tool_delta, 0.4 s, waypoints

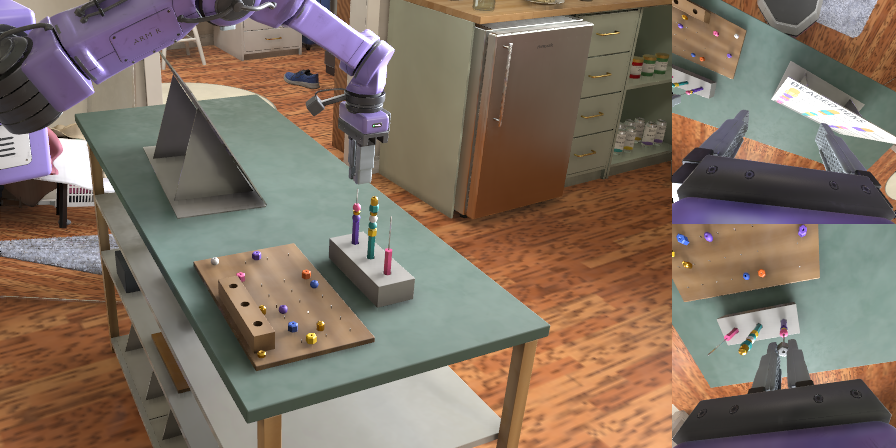R 63 539 1277, 0 100 0, -44 0 90, 14. L -221 319 1485, 0 100 1, -63 0 77, 94. Base. Camera 721, 2 45 89, 100 -4 0

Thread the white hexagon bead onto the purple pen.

R499500518500500500496 L500500500500500500500 B500500500
